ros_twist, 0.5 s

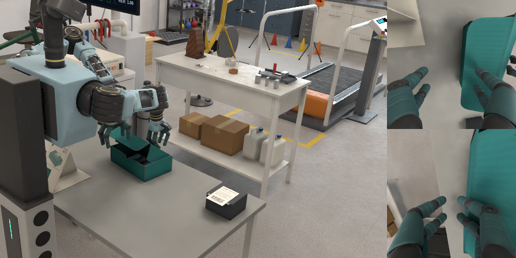R 577 10 81, 16 -1 -99, -98 8 -16, 19, tips 18 -17 131, 19 18 131, -19 18 132, -19 -17 131. L 333 31 176, 10 -1 -99, 99 -8 10, 84, tips 19 50 131, 19 -50 131, -19 -50 132, -19 51 131. Base. Camera -728 -1196 968, 72 56 -41, 64 -77 7

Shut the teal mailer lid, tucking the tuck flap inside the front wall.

right_twist: {linear: {x: 0.000, y: 0.000, z: 0.000}, angular: {x: 0.00, y: 0.00, z: 0.00}}
right_gripper: {position: 0.020}
right_thumb: {thumb_x: 0.000, thumb_y: 0.000, thumb_z: 0.000}
right_index: {index_x: 0.000, index_y: -0.003, index_z: 0.001}
right_middle: {middle_x: 0.000, middle_y: -0.003, middle_z: 0.001}
right_ring: {ring_x: 0.000, ring_y: 0.000, ring_z: 0.000}
left_twist: {linear: {x: 0.034, y: -0.003, z: -0.089}, angular: {x: 0.00, y: 0.00, z: 0.00}}
left_gripper: {position: 0.084}
left_thumb: {thumb_x: 0.000, thumb_y: 0.000, thumb_z: 0.000}
left_index: {index_x: 0.000, index_y: 0.000, index_z: 0.000}
left_middle: {middle_x: 0.000, middle_y: 0.000, middle_z: 0.000}
left_ring: {ring_x: 0.000, ring_y: 0.002, ring_z: 0.000}
cmd_vel: {linear: {x: 0.000, y: 0.000}, angular: {z: 0.000}}
